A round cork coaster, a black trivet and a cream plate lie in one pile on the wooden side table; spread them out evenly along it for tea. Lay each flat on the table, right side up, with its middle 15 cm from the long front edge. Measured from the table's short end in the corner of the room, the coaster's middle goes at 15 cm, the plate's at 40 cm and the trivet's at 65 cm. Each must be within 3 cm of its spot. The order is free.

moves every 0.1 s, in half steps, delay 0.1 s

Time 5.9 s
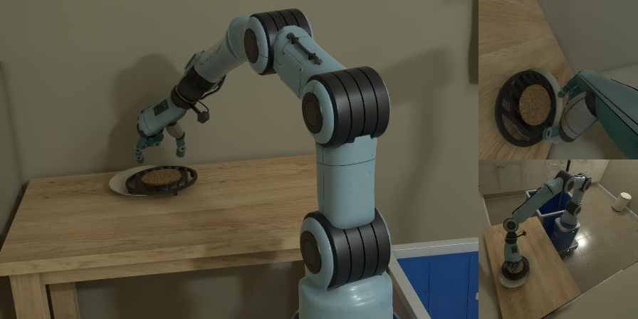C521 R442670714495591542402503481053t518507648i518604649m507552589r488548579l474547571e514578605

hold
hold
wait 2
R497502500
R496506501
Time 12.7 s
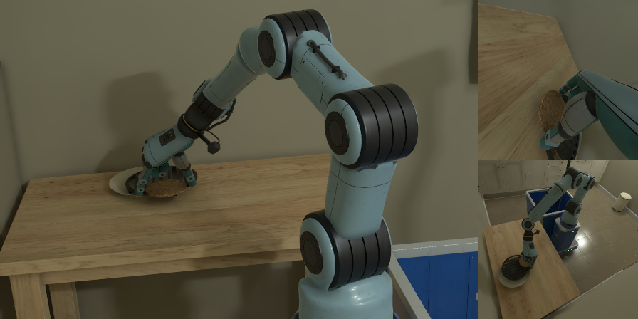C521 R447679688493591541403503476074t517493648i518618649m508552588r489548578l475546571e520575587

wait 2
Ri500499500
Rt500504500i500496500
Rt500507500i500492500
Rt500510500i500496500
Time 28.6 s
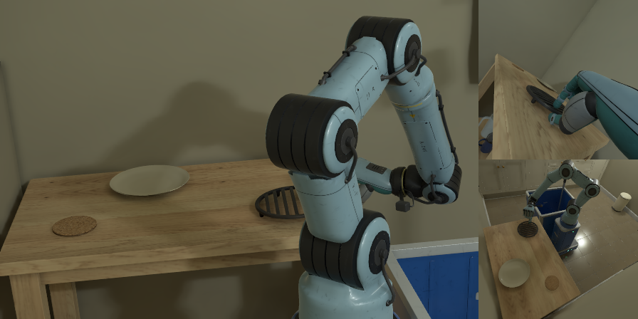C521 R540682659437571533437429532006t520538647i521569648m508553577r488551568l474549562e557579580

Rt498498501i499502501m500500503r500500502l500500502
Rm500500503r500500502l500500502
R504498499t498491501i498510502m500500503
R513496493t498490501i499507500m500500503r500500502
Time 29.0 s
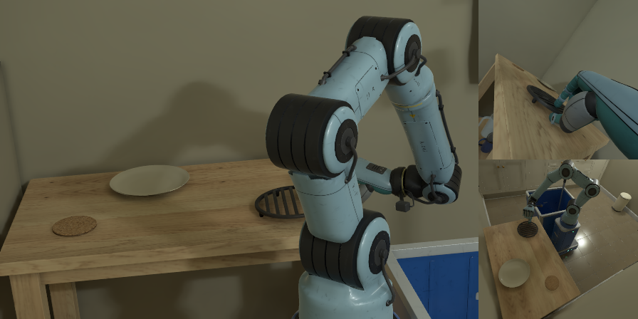C521 R540682659437571533437429532006t519539647i519574649m508551586r488549576l474547568e557579580

R520496489t498489501i499504500r500499502l501500502
R524494488t499489501i500501500
R523486489t499489501i500501500
R517466492t500486501i500504500
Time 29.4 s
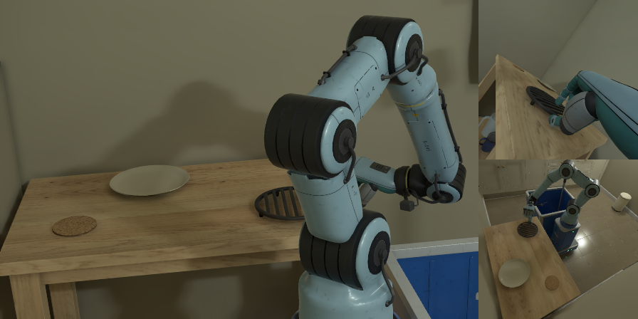C521 R543681657437571533437429532014t517534647i518580650m508551589r488548579l475547571e558578579

R501444499500498497500t500484500i500508499
R477420511503494494500t501487500i500510500
R444418526506490489500t501494500i500511500
R410436542510484482500t501499500i500508500
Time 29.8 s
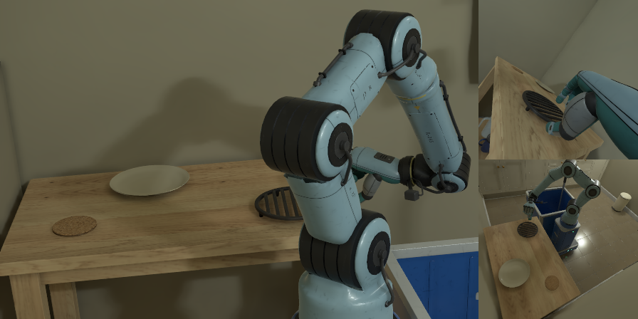C521 R544674657438571532436430532034t517517648i518587649m508551589r488547579l475547571e555574575

R384460553513478476500
R369476560515476475500t500502500
R364482561516476473500t500501500
R363486562516476473500
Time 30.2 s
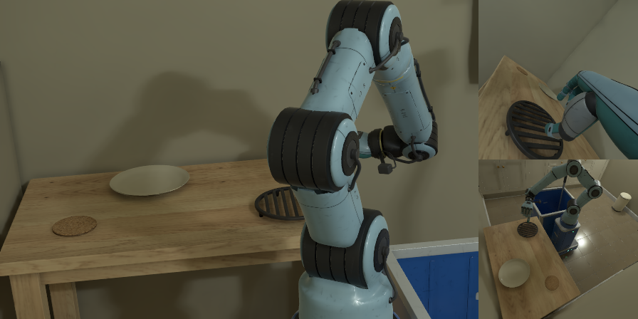C521 R528666665443577530425437520039t518516648i518594649m508551589r488547579l475547571e547570572

R362490564516476473500
R362494564516474473500
R360498562516474473500
R362502564518474472500
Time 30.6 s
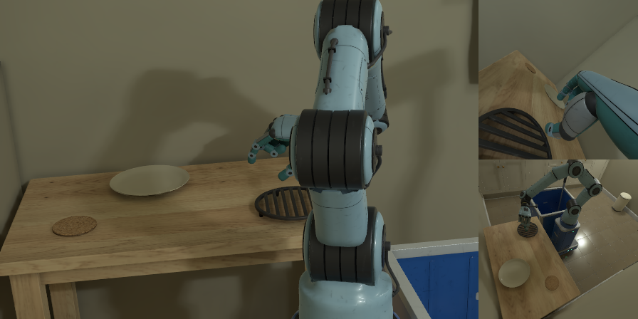C521 R506664675452583529414448504038t518517648i518595649m508551589r488547579l475547571e542568575

R362506564519476474500
R362512564519476474500
R362516564517476475500
R363522562516474473500
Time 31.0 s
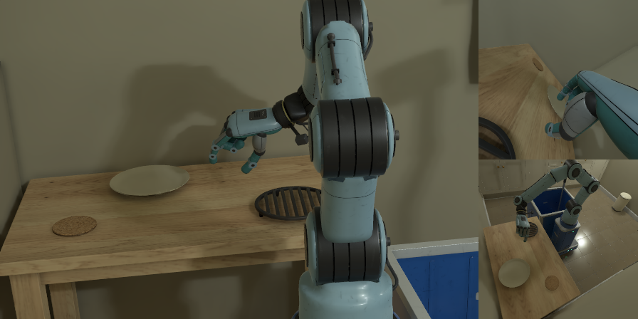C521 R484665685461587530408463487038t518517648i518595649m508551589r488547579l475547571e536569583

R362526561516474473500
R362528561516476473500
R364530561516476473500
R367532561516476473500
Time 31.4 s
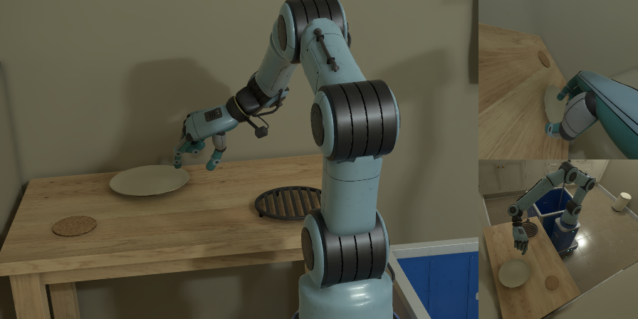C521 R462669695470590533406479471038t518517648i518595649m508551589r488547579l475547571e527571595

R376530556516478476500
R396526547515480480500
R423518535510486485500
R456512520
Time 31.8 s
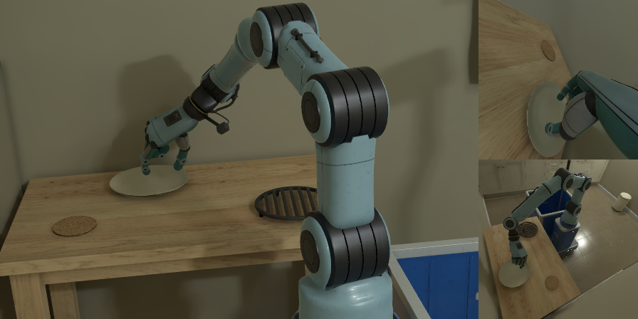C521 R443673704479591537409495459038t518517648i518595649m508551589r488547579l475547571e516576607

hold
hold
hold
hold
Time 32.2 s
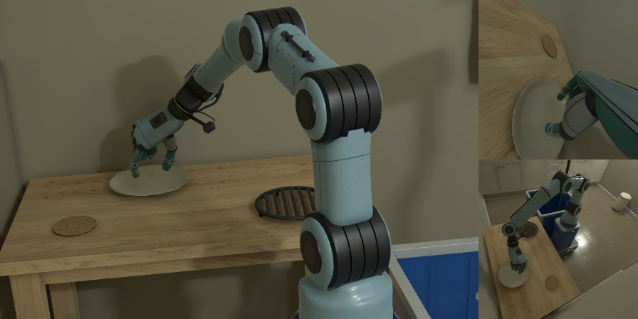C521 R437675707481590538411500455038t518517648i518595649m508551589r488547579l475547571e512578610

R501516496
R504534490500498500500
R507548482
R510548476
R515536469
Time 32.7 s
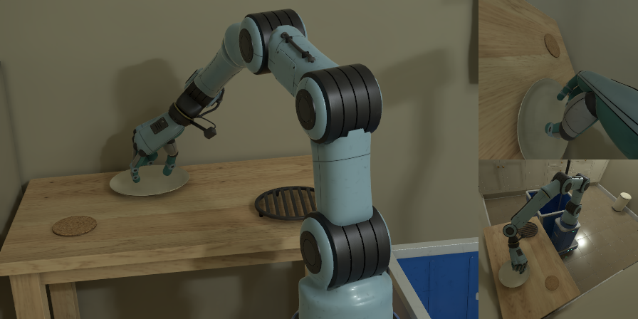C521 R438679706481590538411500455038t518517648i518595649m508551589r488547579l475547571e512579611

R519520462
R524510455
R526504450499500499500
R532504438
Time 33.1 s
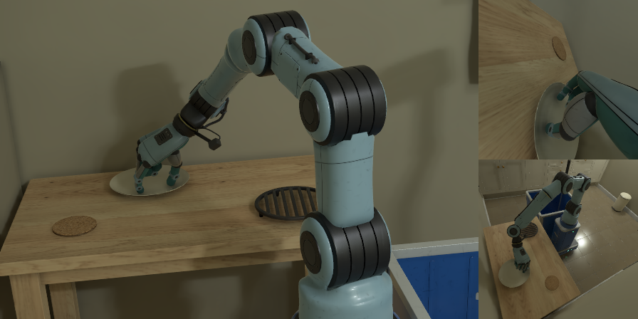C521 R440683700480590538411500455038t517517648i518595649m508551589r488547579l475547571e514579607

R537504429
R541504419496500499500t502500500
R543504415
R544502413i501500501
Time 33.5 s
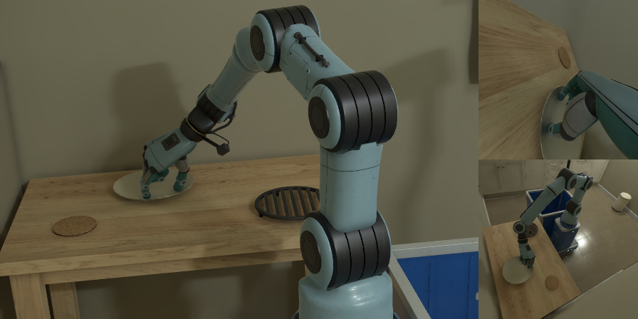C521 R446683690481590538411500455038t516517648i517594649m508551589r488547579l475547571e518575598

R544502413496500499500t503499500
R546504415t503499500
R546504415t503499500
R546504415497498497500
